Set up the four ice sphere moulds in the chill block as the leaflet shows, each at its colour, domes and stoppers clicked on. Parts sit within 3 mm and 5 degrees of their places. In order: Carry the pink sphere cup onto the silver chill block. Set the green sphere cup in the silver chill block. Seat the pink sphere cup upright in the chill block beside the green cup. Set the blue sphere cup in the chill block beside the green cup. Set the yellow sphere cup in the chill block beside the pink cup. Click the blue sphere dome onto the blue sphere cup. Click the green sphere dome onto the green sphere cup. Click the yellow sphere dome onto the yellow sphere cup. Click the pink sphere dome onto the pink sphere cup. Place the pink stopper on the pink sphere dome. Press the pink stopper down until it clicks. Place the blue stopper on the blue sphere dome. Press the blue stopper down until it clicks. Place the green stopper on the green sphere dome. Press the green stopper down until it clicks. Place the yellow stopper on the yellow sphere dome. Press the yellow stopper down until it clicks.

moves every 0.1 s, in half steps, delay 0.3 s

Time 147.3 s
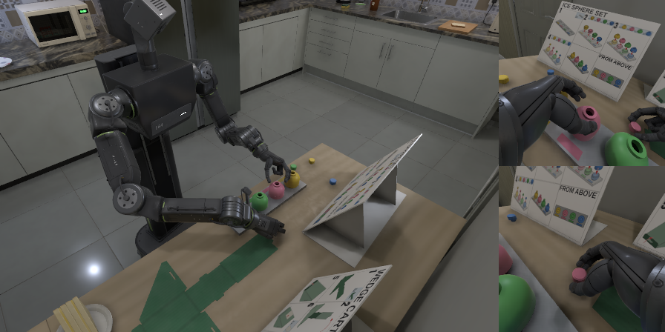C539 R523691401525583550590500456023t512521605i520557606m505557605r492534555l482533550e416655398 L530672442507558419400500491047t513491604i520432605m505430605r492467556l483467550e478685537

R498486502t501512496i499498498m500496497 L607504552502484500500t499500500i500499500m500502500
R499468504t501511497r500500498 L609522552502484500500e534482521
R501444518t500511498i499494499m499492498r500500498l501500498 L609538548502484500500t500501500e529484520
R504428538t500508498i500495499m499493498r500500498 L607548548500482500500e523486517
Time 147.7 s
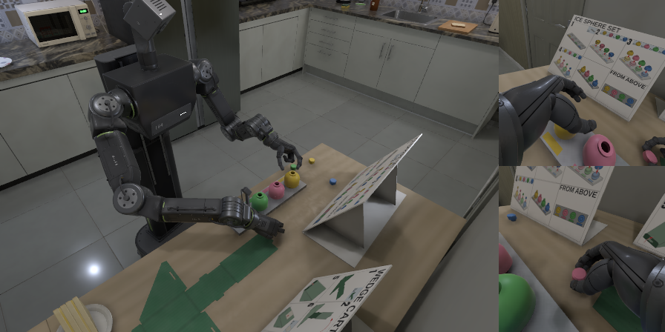C539 R523691401525583550590500456021t513523604i520555605m506557605r492534554l482533548e416655398 L545667450513558420401499483043t513488604i520433605m505431605r491467555l482467550e486682539

R506422562t500507498i500496499m500494498r500500498l501500498 L600558545500482500500
R508422580t500509497m500494498r500500498l500500498 L594562544500484500500
R510430592t500511497i499496499r500500498 L577558537502486500500
R510436594t500512497m500494498r500500498l500500498 L559550531
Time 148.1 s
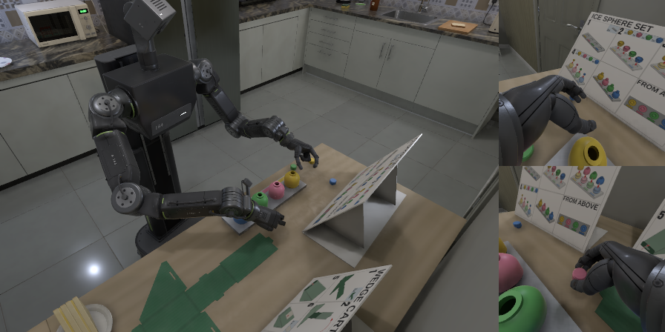C539 R524681406525583550590500455020t513523604i520554605m505556605r492534551l483533546e417652396 L563674458520558421403499474044t513489604i520433605m505433605r491467555l482467550e490680542

R509448584m500493498r500500498l500501498 L535532519502494498500
R506458568 L518518511
R503474544t501511497r500501499
L500500502500498500500
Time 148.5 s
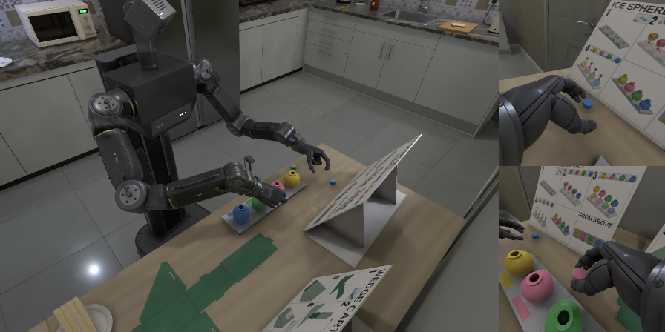C539 R526670422525583550589500455020t512523604i520554605m505556605r492534549l482533544e421650397 L575683463525559423405499469044t513489604i520433605m505433605r491467555l482467550e491679542

Rt501509498m500494498r499501499l500501500
Rt500507499i500497500r499501499 L498498498
hold
Rt500508498r500501500
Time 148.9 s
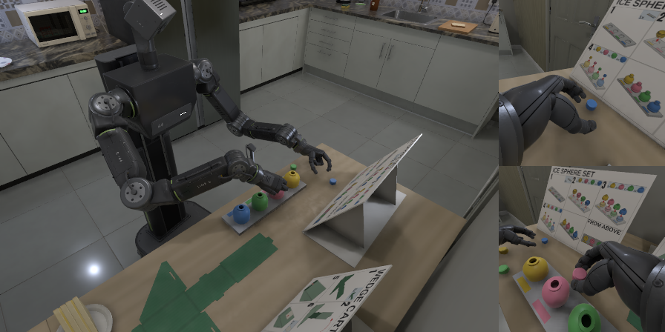C539 R527668426525583550590500455020t513523604i520554605m505556605r492535548l482534543e423650398 L576683463526559423405499468044t513489604i520433605m505433605r491467555l482467550e491679542

Rm499495498
R498498502
R501498520498500500500e509496503
R504500542494500499500e516498510
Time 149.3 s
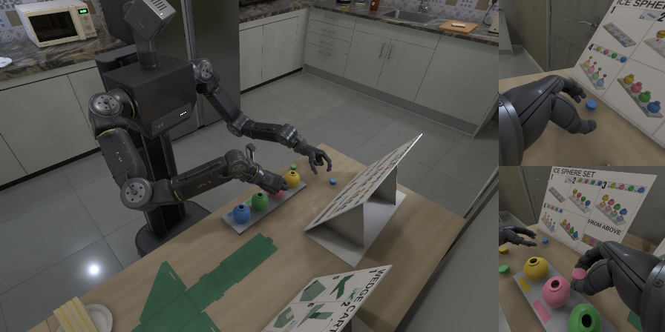C539 R527668426525583550590500456020t512522604i520554606m505556605r492536548l482535543e423650398 L576683463526559423405499468044t513489604i520433605m505433605r491467555l482467550e491679542

R505506560492500499500
R506514566492500499500
R504520552
R501524532
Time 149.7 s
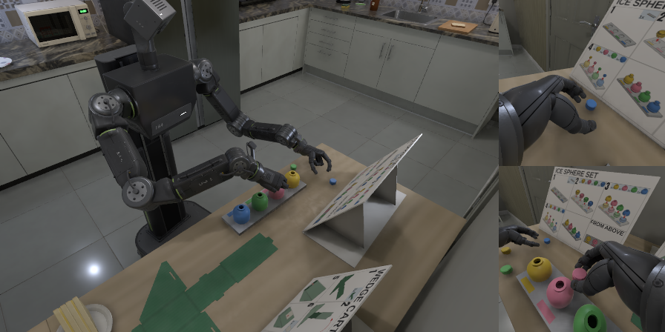C539 R528668431525584548590499456020t512522604i520554606m505556605r492536548l482535543e425650400 L575683463526559423405499468044t513489604i520433605m505433605r491467555l482467550e491679542

R500524512
R499522504
R498520500
R496518501
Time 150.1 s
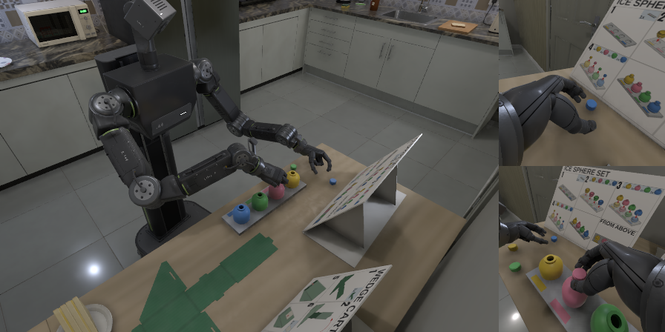C539 R529672438525585546590498456020t512522604i520554606m505556605r492536548l482535543e427652403 L576683463526559423405499468044t513489604i520433605m505433605r491467555l482467550e491679542

R496512501
hold
hold
Rt501509498i499497499
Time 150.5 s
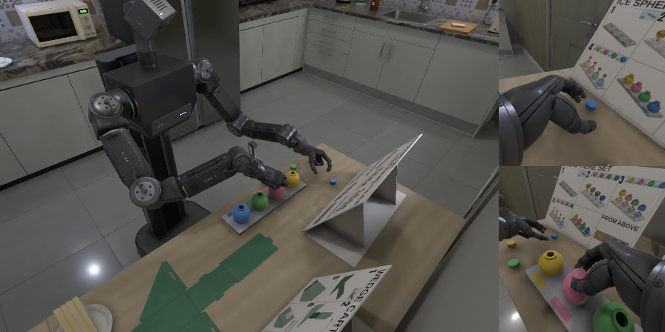C539 R529675438525585547590498456020t512522604i520554606m505556605r492536548l482535543e426654403 L575683463526559423405499468044t513489604i520433605m505433605r491467555l482467550e491679542

Rt501511498m500494498 L498498500
Rt500512497i499496498
Rt500506499i500498499m500496499
Rt500501500i500499500m500499500
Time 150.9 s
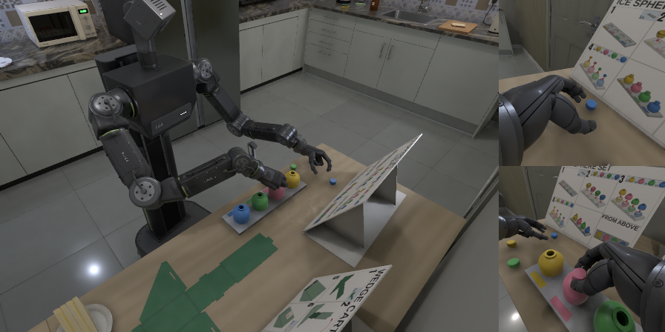C539 R528675438525585547590498456020t513523604i520554605m505556605r492536548l482535543e426654403 L575683463526559423405499468044t513489604i520433605m505433605r491467555l482467550e491679542

Rt500499500i500501501m500501500
R498500500t500498500i500502501m500502500
R498490500t500498500i500502500m500503500
R498470500t500497500i500503500m500503500
R492456503500500500500t500494500i500508500m500506500r500499502l500499502
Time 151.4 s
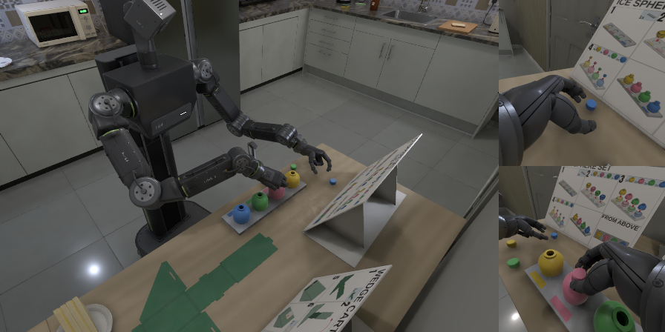C539 R528675438525585546590498456024t513520605i520556606m505558605r492536548l482535543e426654403 L575683463526559423405499468044t513489604i520433605m505433605r491467555l482467550e491679542

R481452511502500502500i500507500r500499504l500499503
R472466516504500501500r500499503
R469490521r500498503l501498503
R472510518504500501500r500498503
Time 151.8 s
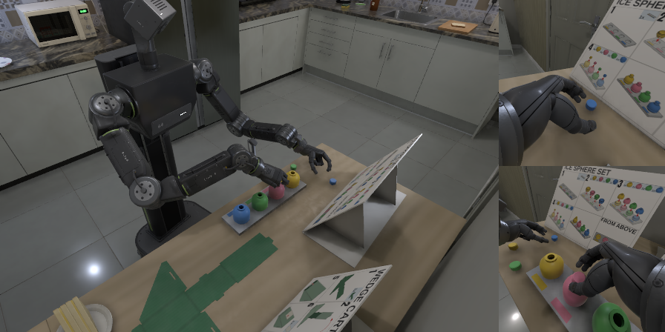C539 R528670438525585547590498456035t513516605i520562606m505563605r492535550l482534545e426652402 L575683463526559423405499468044t513489604i520433605m505433605r491467555l482467550e491679542

R482522513l501499502
R491524505r500500502
R496524503l500500501
R496530503
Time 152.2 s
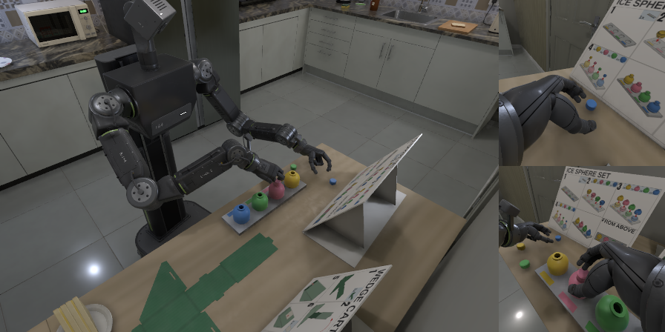C539 R524670441524584548589500455037t513514605i520564606m505564605r492533553l482532548e424654402 L575683463526559423405499468044t513489604i520433605m505433605r491467555l482467550e491679542

R499534504r500501501l500500501
R499536504m498501503
Rm498501504l500501501
R498532502
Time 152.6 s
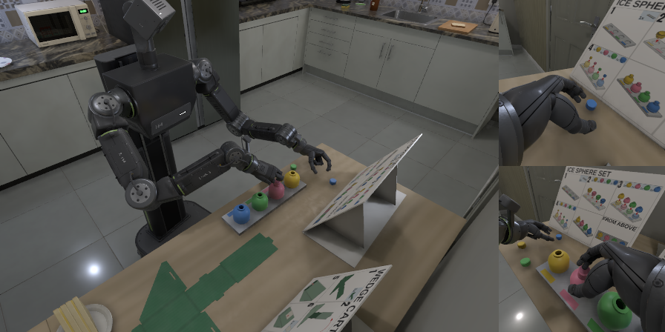C539 R523671441526584548590498456037t513514605i520564606m507564603r492533555l482532549e423655402 L575683463526559423405499468044t513489604i520433605m505433605r491467555l482467550e491679542

Rm497501505
Rm497501506
Rm496501506
R499528504 L502502500
R498514502m495502506e504494497 L517506493
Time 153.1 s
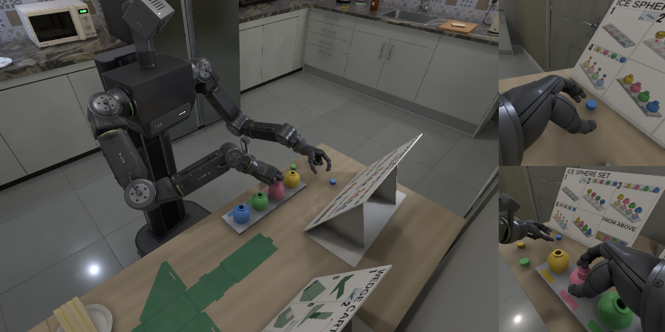C539 R523671441527584548589496455037t513514605i520564606m508563603r492534555l482533550e423655402 L575683463526559423405499468044t513489604i520433605m505433605r491467555l482467550e491679542

R498492500t500498500i500502500m495505506 L537512488
R498470488505502507500t500493500i500508500m494512506 L553522478500500498500
R498450474507504505500t500487500i500513500m493520503 L559530473
R499434443512510498500t500484500i500516500m493527499 L544534473
R499424415517518491500t500486500i500513500m499517496 L525532476t500498500i500502500m500502500
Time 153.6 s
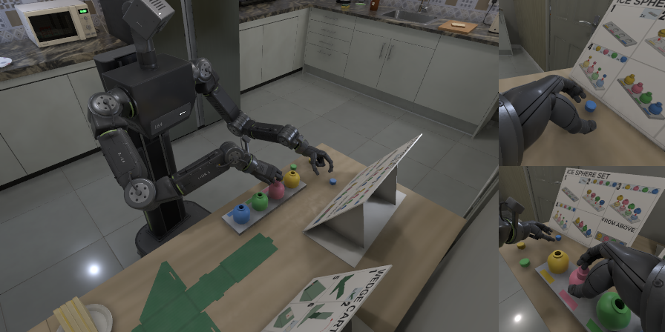C539 R523669440526584548589499455047t513510605i520569606m504569609r492534555l482533550e424654401 L581686461526559423405499468044t513489604i520433605m505433605r491467555l482467550e494678539

R499428391521524489500i500508499m504504496 L507524483t500492500i500508500m500507500
R499436379522526486500m506496498 L500514490t500488500i500512500m500512500
R503446372522526484500 Lt500489500i500512500m500512500
R504452370522528483500 Lt500489500i500510500m500511500
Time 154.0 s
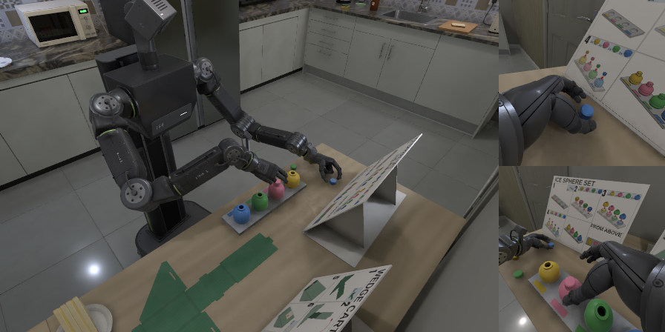C539 R524658429532579552585500448081t513494605i520585606m501589606r492534555l482533550e421650397 L586691457526558423405500468039t513487604i520436605m505435605r491467555l482467550e496676534

R504454370522528483500e472486478 Lt500499500i500505500m500499500
R504456370522528483500 L498498500t500496499i500501499m500501499
R505458372519528481500 L496482501t501491497i499502498m500503498r500499498l500500498
R505460376517526481500 L494460499500502500500t501487496i499504498m500506498r500500497e513490508
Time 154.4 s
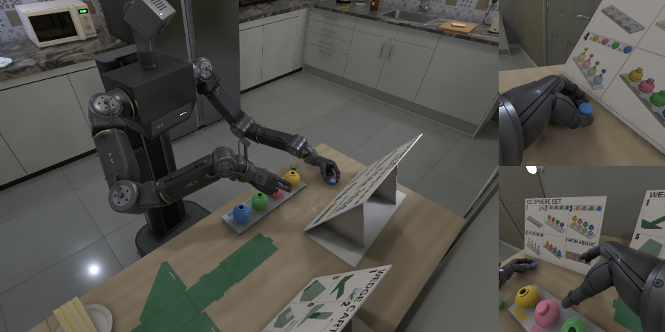C539 R525649406549567556575500434077t513494605i520582607m505585605r492534555l482533550e416648393 L586691457526558423405500468022t513480605i520446606m505444606r491467555l482467550e496676533

R504466392514524484500 L481430493500506500500i499505499l501500498
R501472413510518486500 L463410481500512500500i499507499m500507498r500500498l501500498
R500482445507512491500 L438406467500518500500r500500498
L416414454500522500500i499507498r500500498l500500498
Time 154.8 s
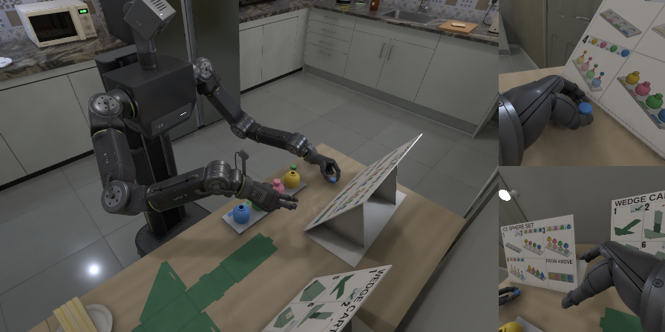C539 R526643387561557555567500425077t513494605i520582607m505585605r492534555l482533550e414645391 L585687456526559423405500469020t513477604i520445605m505444605r491466553l482467548e497675534

L398428445500524500500
L389442438500524500500r500500498l500500498e490506487
L383456435500524500500e485510482
L380466433500524500500r500499498l500499498e482510478
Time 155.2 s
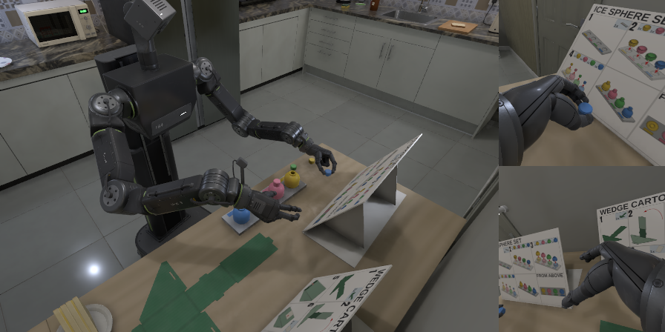C539 R527641380566553553563500422077t513494605i520582607m505585605r492534555l482533550e414645391 L573672450518559421402500478020t513478604i520446605m506445605r491467551l482467546e497675534

L378474432500524500500e478514473
L376480432500524500500e475514469
L376488432498524500500e470514466
L376492432498524500500r500499499l500499499e472512466
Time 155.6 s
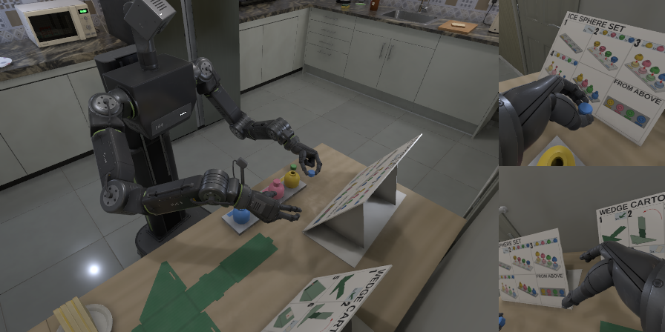C539 R527641380566553553563500422077t513494605i520582607m505585605r492534555l482533550e414645391 L551666438506559420400501493020t513478604i520446605m506445605r492466549l482466544e494677531

L376496432498524500500e488502476
L376500432500524500500e494498477
L380506433500522502500e507492479
L383512437500522502500r500499499e511490478
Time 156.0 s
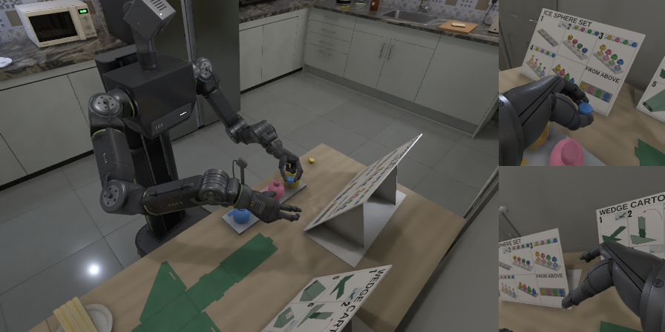C539 R527641380566553553563500422077t513494605i520582607m505585605r492534555l482533550e414645391 L531665427496559419400501505020t513478604i520446605m506445605r492465548l481465543e490679526

L398514445500520502500e515486481
L419514458500516500500e509490482
L447508474e502494488
L472504488e501498492
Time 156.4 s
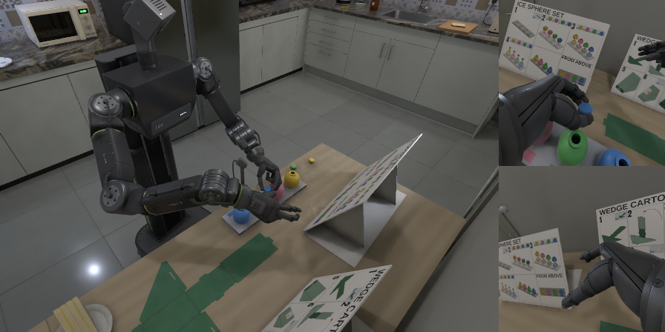C539 R527641380566553553563500422077t513494605i520582607m505585605r492534555l482533550e414645391 L512667416487559420401500517020t513478604i520446605m506445605r492464547l481465543e491678523

hold
hold
hold
hold
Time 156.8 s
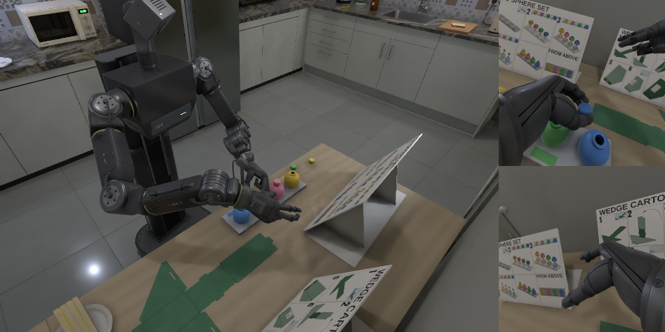C539 R527641380566553553563500422077t513494605i520582607m505585605r492534555l482533550e414645391 L507667414484559421402500520020t513478604i520446605m506445605r492464547l481465543e491677521

hold
hold
R501498504 L501498504
hold
hold
R499498504
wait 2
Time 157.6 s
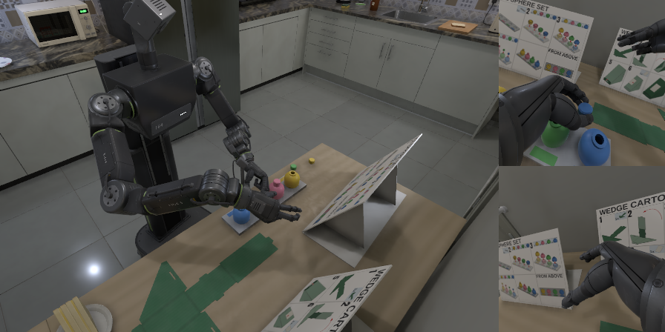C539 R527641380566553553563500422077t513494605i520582607m505585605r492534555l482533550e414645391 L508667414484559421402500520020t513478604i520446605m506445605r492464547l481465543e491677521

L479500495500500498500e505496493
L459500486501500496500e506492485
L440506479503500493500e496496476
L436512478503500493500
R498498502 L451520485
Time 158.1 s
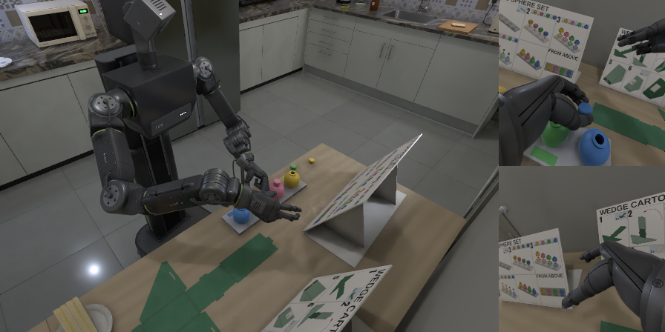C539 R527641381566553553563500422077t513494605i520582607m505585605r492534555l482533550e414645391 L506668414484559421402501520020t513478604i520446605m506445605r492464547l481465543e492677521

L470524492
L490524500
L498522500
L498520502
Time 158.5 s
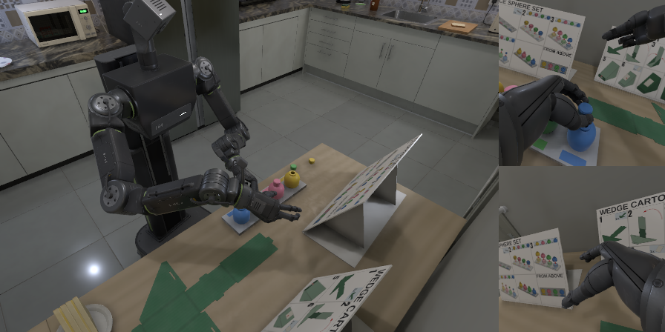C539 R527641380566553553563500422077t513494605i520582607m505585605r492534555l482533550e414645391 L497670410487561422402504520020t513478604i520446605m506445605r492464547l481465543e489678518

L498518502
hold
hold
hold
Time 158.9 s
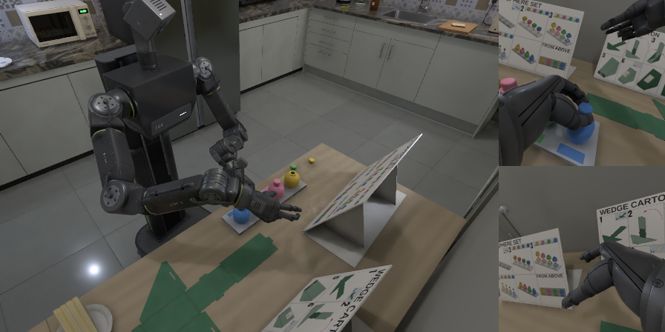C539 R527641381566553553563500422077t513494605i520582607m505585605r492534555l482533550e414645391 L496674410486561422402504520020t513478604i520446605m506445605r492464547l481465543e487679519

Lt500491498i499504499m499505498
Lt500497500i500501500m500502500
Lt500501500i500499500m500499500
L500496502t500501500i500499500m500499500
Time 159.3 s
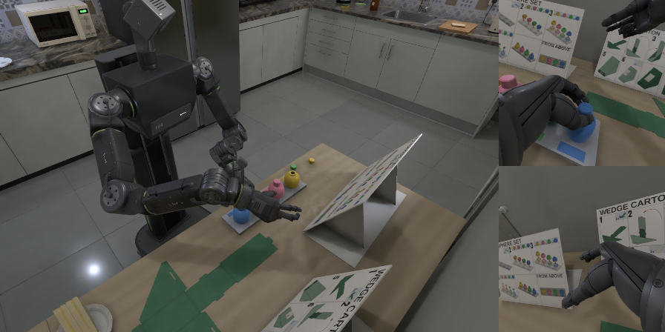C539 R527641381566553553563500422077t513494605i520582607m505585605r492534555l482533550e414645391 L496675410486561422402504520020t513478604i520446605m506445605r492464547l481465543e487679519

L498482502t500502500i500498500m500498500
L498464502t500502500i500498500m500497500
L488454504500500502500t500505500i500493500m500493500r500501501l500500501e511488480
L476456504501500504500i500493500r500502503l500500502
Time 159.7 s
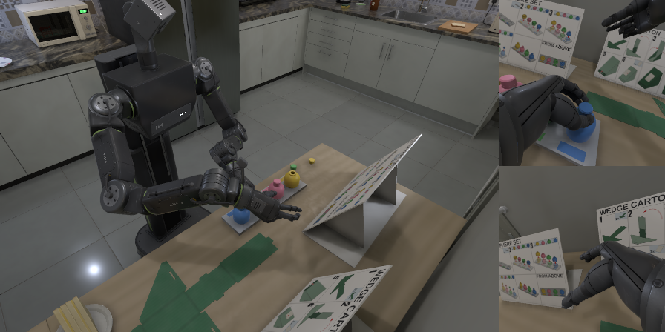C539 R527641381566553553563500422077t513494605i520582607m505585605r492534555l482533550e414645391 L496674410486561422402504520024t513480604i520444606m506443606r492464547l481465543e487679519

L466476505501500506500t499503500r500501505l501502504
L462496506501500506500l501503504
L472514504r500500502l501501504
L482522503r500500502l500500503
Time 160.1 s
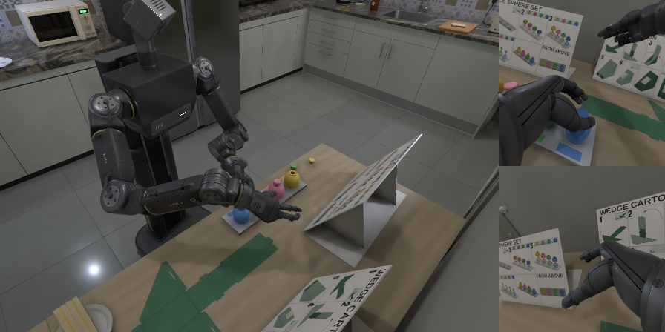C539 R527641381566553553563500422077t513494605i520582607m505585605r492534555l482533550e414645391 L493668410485561422402501520036t513485604i520436606m506436606r492466551l482466546e488677516

L492524501
L498524500r500500502
L500528500r500500502
L500530500
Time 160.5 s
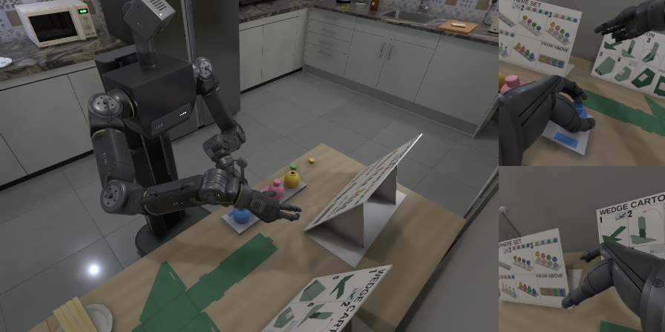C539 R527640381566553553563500422077t513494605i520582607m505585605r492534555l482533550e414645391 L490670411485560422402500520037t513485604i520436606m507436605r492466553l482467549e485679516

L500528500
Lm496501501
L502524498m494502502
hold
